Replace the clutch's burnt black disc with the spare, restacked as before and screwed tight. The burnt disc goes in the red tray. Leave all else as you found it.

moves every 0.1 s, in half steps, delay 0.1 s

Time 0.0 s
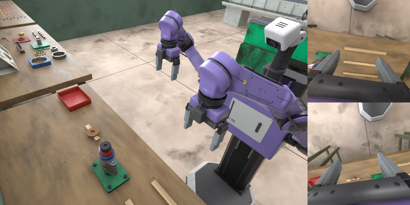C538 R519614447500600499561499421094e546600514 L540612353500600500561500421094e612599367

hold
R500496500 L500496500e500496500
R500486500e500486500 L500486500e500486500
R500470500e500470500 L500470500e500470500
R500452500e501454498 L500452500e496460500
R502436501e505438498 L500436500e488456502
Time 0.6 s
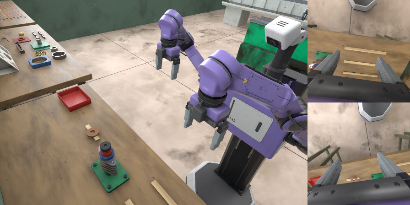C538 R519611447500600499561499421094e546597514 L540610353500600500561500421094e612596367

R502426501e508430497 L500426500e486454503
R502426501e506428496 L500426500e490448503
R500432500e503432499 L500432500e496442500
R500434500e501436498 L500434500e500438500
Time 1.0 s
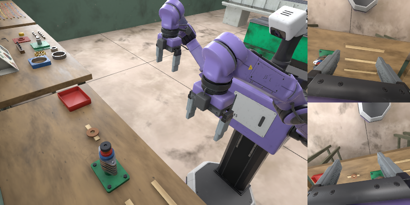C538 R519602447500600499561499421094e547589514 L541600353499600500561500421094e610590367

R500436500e500436500 L498434499e500436500
R500436500e500436500 L499434497e502434501
R501436498e500436500 L499434497e502434501
R501436498e500438500 L500436500e502434501
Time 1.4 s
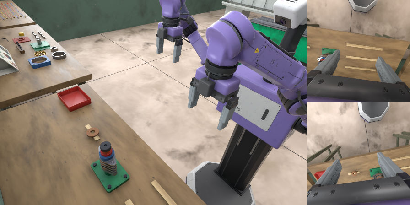C538 R519590447500600499561499421094e547576514 L540589353499600500561500421094e610578367

R501440498e497440501 L500438500e504432500
R500448500e492448503 L499448502e514420497
R500462500e494462504 L500462500e514436497
Le512460498
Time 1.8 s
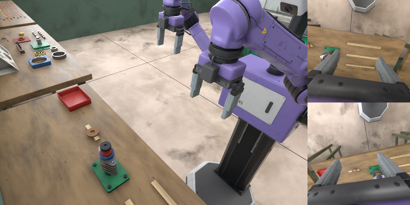C538 R519582446500600499561499421094e547569514 L541581353500600500561500421094e610570367

hold
R500498500
hold
hold
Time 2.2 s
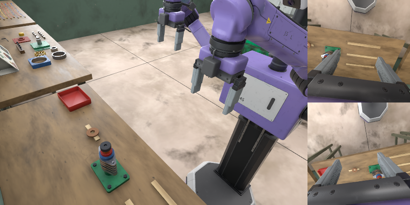C538 R519580447500600499561499421094e546567514 L540578353500600500561500421094e612565367

hold
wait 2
Le499502491
hold
hold
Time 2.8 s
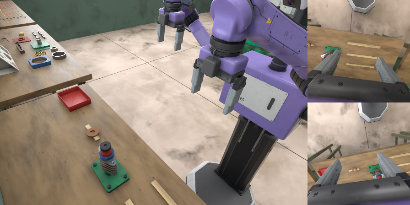C538 R519580447500600499561499421094e546567514 L540578353500600500561500421094e612565366

hold
hold
hold
hold
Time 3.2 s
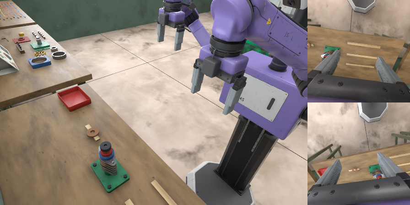C538 R519580447500600499561499421094e546567514 L540578353500600500561500421094e612566366

B502500499
B510500494
B522500487
B536499479
R489504496 L487506495 B548499472
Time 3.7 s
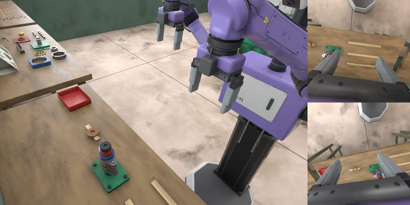C538 R516579447500600499559499420094e542567512 L535577352499600500559500419094e603565362

B557498468
B563498465
B566498463
B565498463
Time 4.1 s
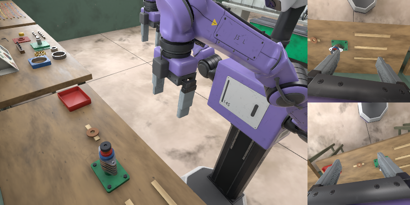C538 R496580444500600499551499414094e529567508 L506578348500600500551500414094e574566352

B562498464
B556498467
B547499473
B535499480
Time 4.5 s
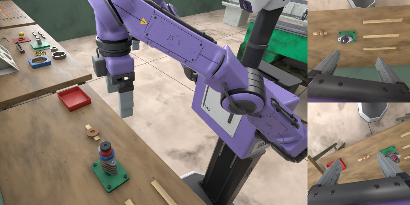C538 R478580444500600499543499410094e519567505 L480578348500600500543500410094e552566347

B522499488
L512494502
R510496501
hold
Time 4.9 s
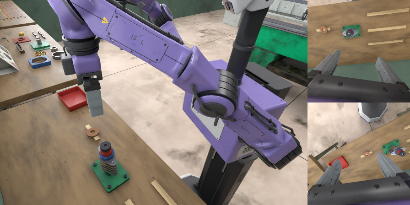C538 R469580445501600499540499408094e514567504 L467579349500600500539500408094e540566344

hold
hold
R494504497500502500497 L496502497502498500500 B500500500
R498510486500506500500 L507502495505492505500
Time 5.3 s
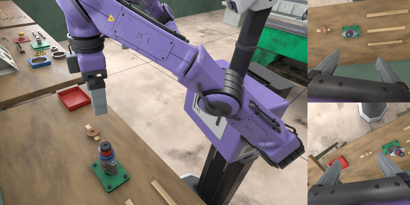C538 R471580445500600499540499408093e514567504 L468578349500600500540500408094e541566344

R501516474500514500500 L520500488511484511500
R501524462500518500500 L529502482514476518500
R500528456500522500496 L529506476517474522500
R496540441500528500500 L537510467527462528500
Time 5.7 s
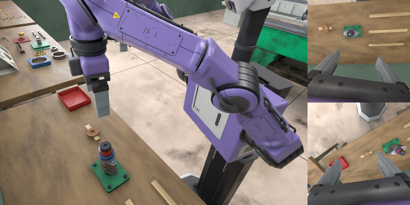C538 R471582441500600499534499406087e511567502 L471578347494600505547507412094e553555337

R492552424500538500500 L550516458542448536500
R490566408500546500497e461498460 L563524450559434540500e691454382
R492574392500552502500e458496450 L572542445575426540500e696496345
R493580382500556502496e458492440 L569564453588426536500e678550318
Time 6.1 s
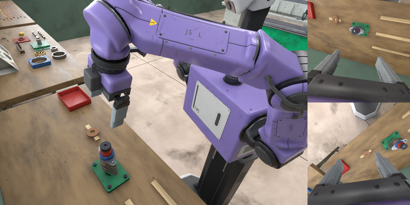C538 R469590431501600500514500401084e506566497 L478581341473594521565534432094e579547321

R492582378500560502500e461488430 L553590469595432527500e643602305
R488586377500562500496 L534608488595442517496e603638316
R486588379498562500500 L515620506590452508500e561654343
R486588379498562502496 L502626514585462501500e533654373
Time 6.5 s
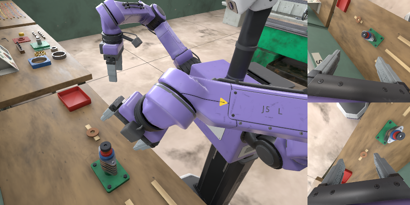C538 R468603412500600501483501401076e500564485 L486594335448571547574565483090e598563292

R488586381498562502500 L496630518579468494500e513640405
R490586380498562502497 L494630517578474492497
R490586380498562502500 L494632517578478488500
R490586378498560502496 L492632517579480484500
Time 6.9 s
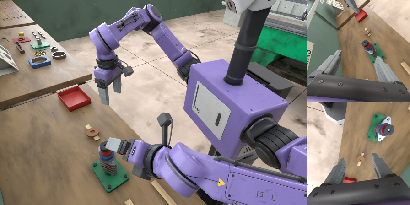C538 R466616394500600501452501412069e496562469 L485614338440548564575562524087e599584279

R490586380498560502500e484510377 L492634515579482480500
R490584382498560502497e488518377 L490634511580484478496
R491580388498558500500e490528382 L493636509582488477500
R493568402498550500500e496528397 L491632509580490474500
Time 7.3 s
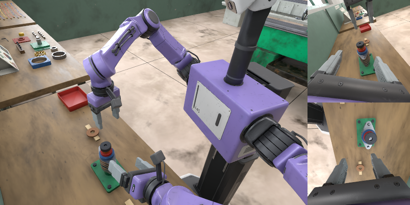C538 R465627378500600501430501429062e495563455 L484632340437528573576542550083e597598275

R495546435e499520431 L491622507576492476500
R497524465500518502500e501512464 L493602507563494480500
L497568506542496487500
hold
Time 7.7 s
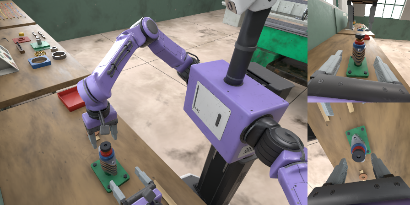C538 R464636365501600501416501446062e494566441 L483653341436504577577505563083e590617274

hold
hold
hold
hold
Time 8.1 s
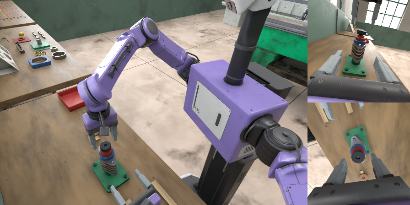C538 R464636365500600500416500446062e494567441 L483655342436500577577500564083e589618274

R502516502500474500500
R504532503498450500500
R504544503500448500500
R502544500500462500500
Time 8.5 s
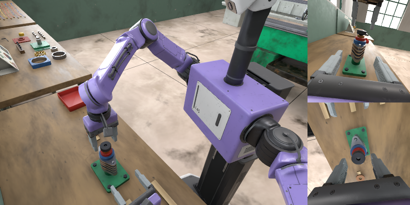C538 R464640365500600500426500432062e492568442 L483655342436500577577500564083e589618274

R500534500500480500500
R500522500500490500460
R500510500500496500460
R500504502500498500460
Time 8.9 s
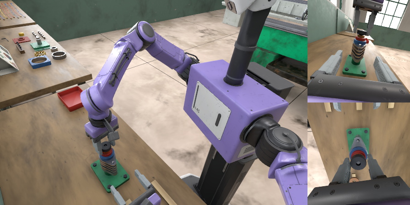C538 R464644365500600500433500426037e491570442 L483655342436500577577500564083e589618274

R500504500500500500490
R500504500500492500490e491508507
R500504500500450500490e480522512 L498500500
R500504500500400498500
R500502500500358498500e465548522
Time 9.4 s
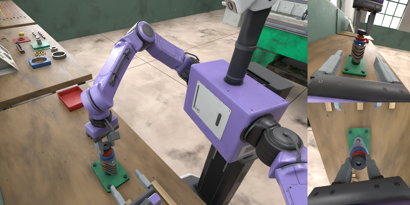C538 R464644365500600500440500420037e489572443 L483655342436500577577500564083e589618274

R500502500500338498500
R500502500500330498500e463558519
R500502498500330498500
R500500498500330498500e468560512
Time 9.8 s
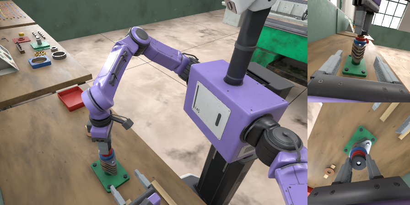C538 R464644365499600500519500402037e484580446 L483655342436500577577500564083e589618274

R500500498500330498500
R500500498500330498500e473562506
R500500498500330498500
R500500498500328498500e478562501
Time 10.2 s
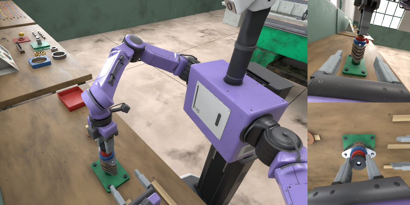C538 R464644365500600500588500453037e480588447 L483655342436500577577500564083e589618274

R501500496500328498500
R501500496500330498500e484562496
R503500496500330498500
R503500496500330498500e489564492
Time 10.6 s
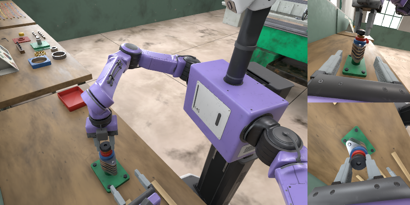C538 R464644366500600500592500540037e477597447 L483655342436500577577500564083e589618274

R503500496500330498500
R503498496500328498500e493566489
R503498496500328498500
R503498496500328498500e498560482
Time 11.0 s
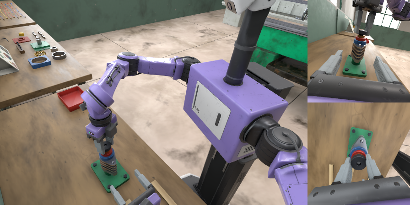C538 R464644365499600500527500596037e476606446 L483655342436500577577500564083e589618274

R503498496500330498500
R502498498500330498500
R502498498500330500500e502528488
R502498498500330500500e501516490
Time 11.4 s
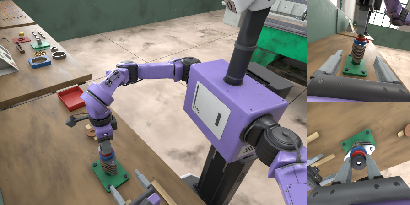C538 R464644365500600500441500581037e476614444 L483655342436500577577500564083e589618274

R502498498500328500500e501506494
R502498498500330500500
R502498498500338500500
R502498498500380500500
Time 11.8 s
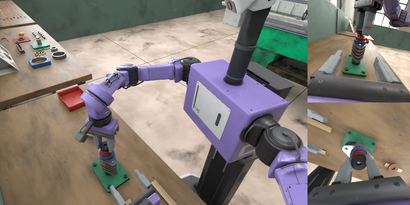C538 R464644365500600500400500505037e477616443 L483655342436500577577500564083e589618274

R502498498500428500500
hold
hold
hold
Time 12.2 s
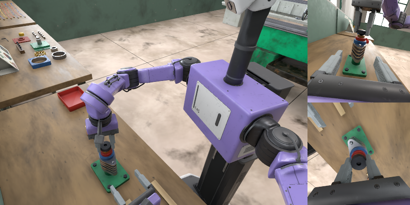C538 R464644365500600500407500464037e477618443 L483655342436500577577500564083e589618274

hold
R500500498500550500517
R502500498500600500500e494462511
R500500500500644500500
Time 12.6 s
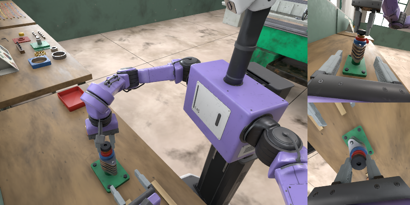C538 R464644365500600500406500466045e477618443 L483655342436500577577500564083e589618274

R500500500500660500500e497446520
R498498502500666500500
R498500502500668500500e500448512
R500498502500670500500
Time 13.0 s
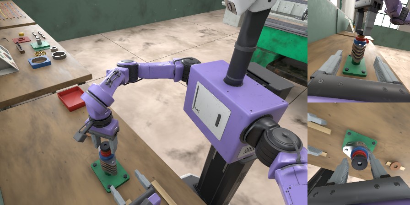C538 R464644365500600500415500552054e476607446 L483655342436500577577500564083e589619274

R500500500500670500500e505446511
R500500500500670500500
R500500500500668500500e510444503
R500500502500668502500
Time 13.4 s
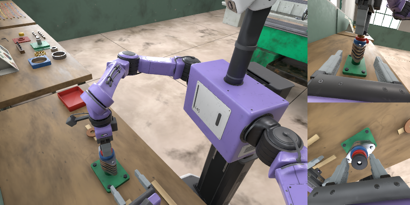C538 R464644365500600500477500597054e477601447 L483655342436500577577500564083e589618274

R500500502500668502500e514444502
R500500502500670500500
R500498500500670500500e519446496
R498498500500670500500
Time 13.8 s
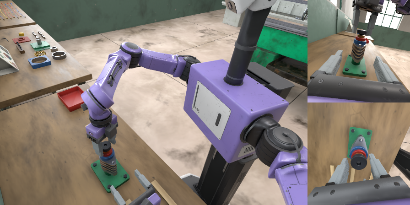C538 R464644365500600500561500579054e479592447 L483655342436500577577500564083e589618274

R498500500500668500500e523446493
R498500502500668500500e525446491
R500500502500668500500
R500498502500670500500e530446488
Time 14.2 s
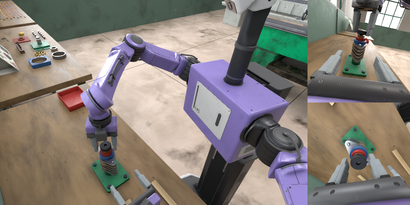C538 R464644365500600500600500490054e483581446 L483655342436500577577500564083e589618274

R500498502500670500500
R500500500500670500500e535450480
R500500500500670500500
R500500500500670502500e542452475
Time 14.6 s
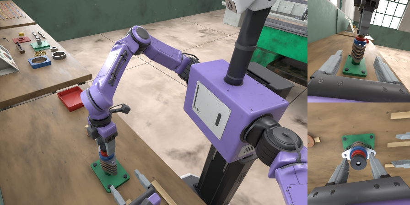C538 R464644365500600500564500423054e487574444 L483655342436500577577500564083e589618274

R500498502500668502500
R500500502500668502500e546456470
R498500502500652500460
R498500502500570500460
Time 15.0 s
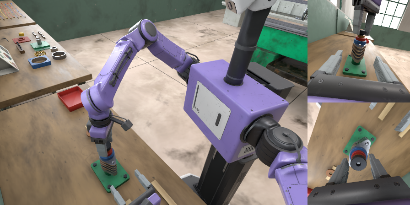C538 R464644365500600500480500402054e494567440 L483655342436500577577500564083e589618274

R498498500500474500461e489508507
R498498500500392500500
R498498500500352500500e454542530
R498498500500336500500
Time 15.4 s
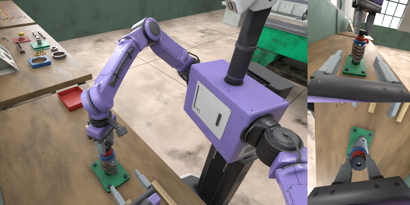C538 R464644365500600500476500403037e493567441 L483655342436500577577500564083e589618274

R498496500500332498500e454552528
R498496500500330498500
R500496498500330498500e459558521
R500494498500330498500
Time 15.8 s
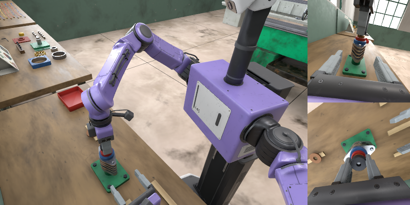C538 R464644365500600500560500420037e487575444 L483655342436500577577500564083e589618274

R500494498500332500500e466558516
R500494498498332498500
R500494498498330498500e470558510
R501494496498330498500
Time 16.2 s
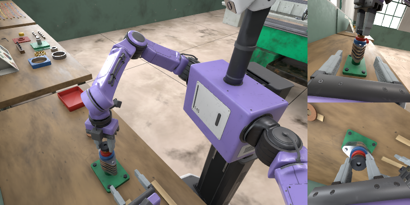C538 R464644366500600501599500485037e483582446 L483655342436500577577500564083e589618274

R501494496498330498500e477560505
R503494496498330498500
R503494496500330498500e482562500
R503494496500330498500
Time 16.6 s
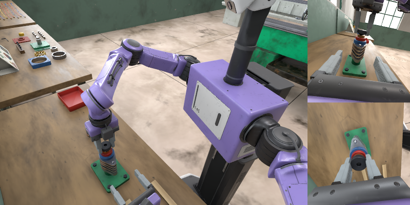C538 R464644366500600500573500568037e479590447 L483655342436500577577500564083e589618274

R503494496500330498500e487560494
R503494496500330498500
R502494498500330498500e491560489
R502494498500330498500
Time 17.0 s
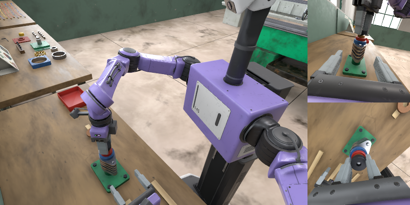C538 R464644365500600500482500598037e477601447 L483655342436500577577500564083e589618274

R502494498500330498500e496558485
R502494498500330500500
R502494498498330500500e501558480
R502494498498332500500
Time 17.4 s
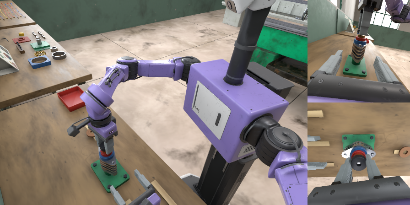C538 R464644365500600501417500556037e476608446 L483655342436500577577500564083e589618274

R502494498498340500500e505556478
R502494498498380500500
hold
R502494498500468498500
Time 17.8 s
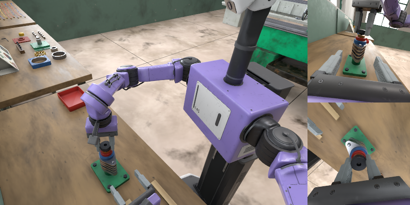C538 R464644365500600500404500471037e477618443 L483655342436500577577500564083e589618274

hold
hold
hold
R502494498500550500517
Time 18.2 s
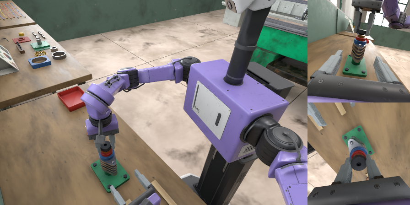C538 R464644365500600500407500463037e477618443 L483655342436500577577500564083e589618274

R502494498500600500500e496464514
R500498500500644500500
R500502502500660500500e497450520
R498500502500666500500
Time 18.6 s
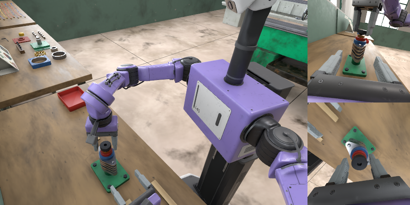C538 R464643365500600500401500511054e476611444 L483655342436500577577500564083e589618274

R500500502500668500500e500448512
R500500500500668500500
R502500500498670500500
R500500500500670500500e509440511
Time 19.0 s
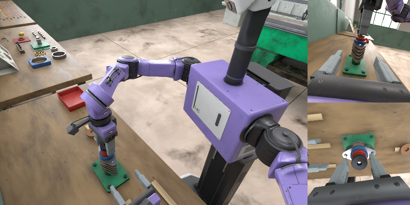C538 R464643365500600501437500577054e476605446 L483655342436500577577500564083e589618274

R500500502500670502500
R498500502500668500500e512446504
R500500500500668500500
R500500500500668500500e516448500
